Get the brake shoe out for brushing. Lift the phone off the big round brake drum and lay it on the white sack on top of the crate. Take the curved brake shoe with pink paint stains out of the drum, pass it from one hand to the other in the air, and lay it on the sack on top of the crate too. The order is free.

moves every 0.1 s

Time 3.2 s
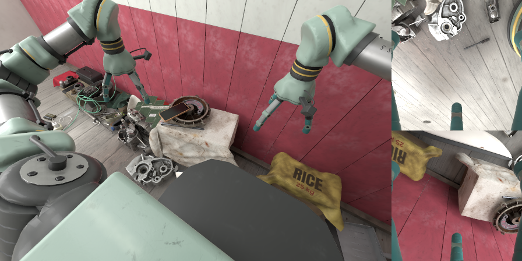C550 R564592334500600500417500556142t500418647i571541647m429541647e600539274 L441592368500600500583500444142t500582647i571459647m429459647e391555324

R500499499 L500499499
R500501499 L500501499
R500506499e498508501 L500506499e501509501
R500511499e499514501 L500511499e501514501
R500512499e499515501 L500512498e501517502
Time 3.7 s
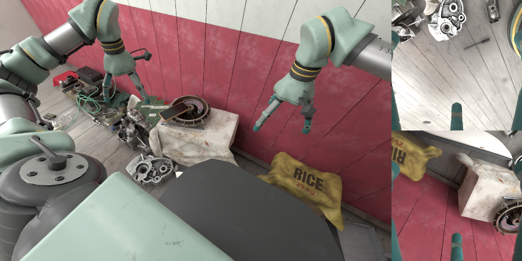C550 R558591338500600500417500556142t500418647i571541647m429541647e594538278 L435591372500600500583500444142t500582647i571459647m429459647e385554328

R500507499 Le501511502
hold
L500499499
hold
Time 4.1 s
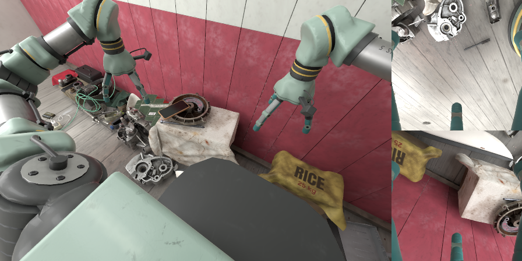C549 R567590343500600500417500556142t500418647i571541647m429541647e603537282 L445590376500600500583500444142t500582647i571459647m429459647e395553332

hold
L504505505500501500500t500498500i498501500m502501500
L509512513500503500500t500490500i491505500m509505500
L516523525500506500500t500488500i490506500m510506500
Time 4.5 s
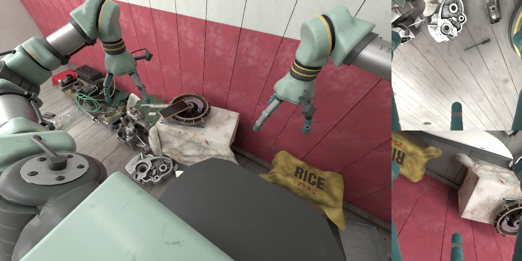C549 R567590343500600500417500556142t500418647i571541647m429541647e603537283 L446591377500600500582500443141t500579647i568461647m432461647e396554334

L522531535501508500500t500489500i490506500m510506500e528521524
L527539543501509500500t500497501i497502501m503502501e535520528
L531544549501510500500t500488502i481511502m519511502e541519530
L533547551501511500500t500502500i498501500m502501500e547521531
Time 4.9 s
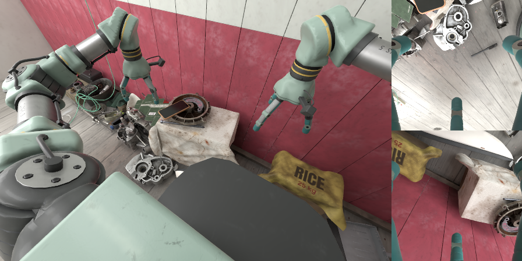C549 R567590343500600500417500556142t500418647i571541647m429541647e603537283 L453603390500600499577499436117t500568648i557467648m443467648e406561341

L533548553501512500500t500501499e552519531
L533549553501512500500t500501499i500500499m500500499e557518530
L533548553501512500500t500499499i504498499m496498499e562515528
L531545550501511500500i503498499m497498499e565510526
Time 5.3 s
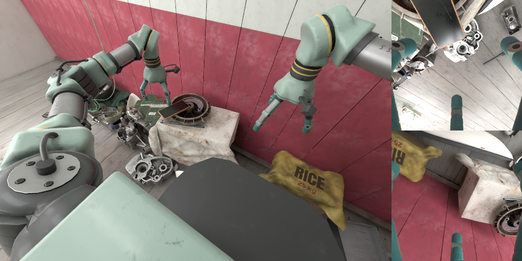C549 R567590343500600500417500556142t500418647i571541647m429541647e603537282 L464619407500600499568499426111t500566647i554469647m446469647e423566351

L528540545502510500500e565509522
L523532536502508500500e559507517
L517523527502506500500
L510513516
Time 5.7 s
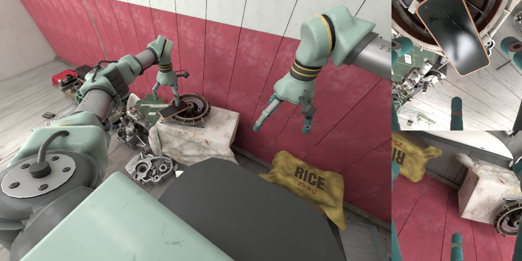C550 R564589338500600500417500555142t500418647i571541647m429541647e601536278 L468631414500600499561499421117t500567647i558467647m442467647e438568351

hold
hold
hold
hold
hold
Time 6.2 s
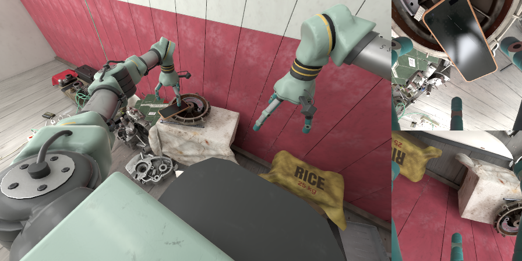C550 R564589338500600500417500555142t500418647i571541647m429541647e601536278 L469632417500600500560500420117t500567647i558467647m442467647e441568352

hold
L500497498
hold
L500496497
L500497498
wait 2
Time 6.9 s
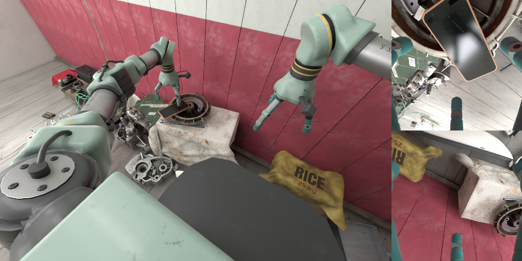C550 R564589338500600500417500555142t500418647i571541647m429541647e601536278 L469632416500600500560500420117t500567647i558467647m442467647e441568351

hold
L501505499
L502514499
L503523499
L504529500500499500500
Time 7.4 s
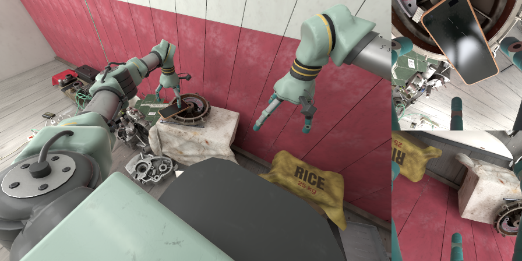C550 R564589338500600500417500555142t500418647i571541647m429541647e600536278 L469635417500600500560500420117t500567647i558467647m442467647e442570351

L503530500
L502528499
L501524498
L500519498
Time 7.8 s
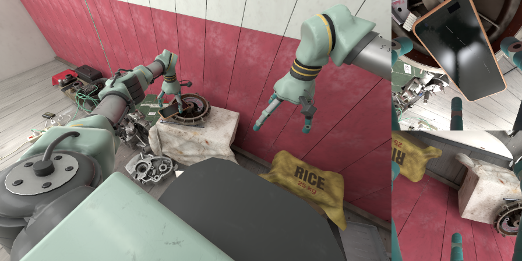C550 R564589338500600500417500555142t500418647i571541647m429541647e600536278 L470645417500600500561500421117t500567647i558467647m442467647e447574351

L500511499
L500505498
hold
hold
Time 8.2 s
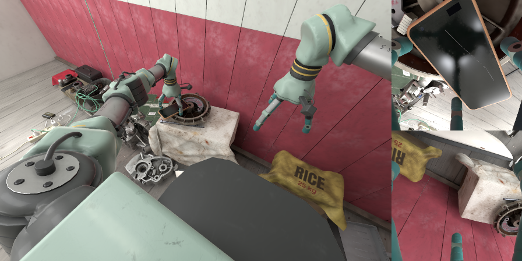C550 R564589338500600500417500555142t500418647i571541647m429541647e600536278 L470649417500600500561500421117t500567647i558467647m442467647e449576351

hold
Lt500495500i496502500m504502500
Lt500494500i496503500m504503500
Li496503500m504503500
Li496503500m504503500
